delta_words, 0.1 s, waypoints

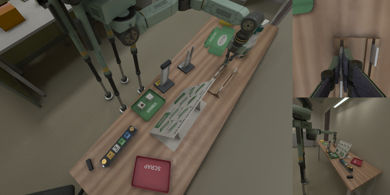R 448 666 593, 0 100 0, 75 0 -66, 4. Base. Camera 745, -5 88 47, 100 5 0

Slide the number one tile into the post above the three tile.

R up 11 close 4 B500500500
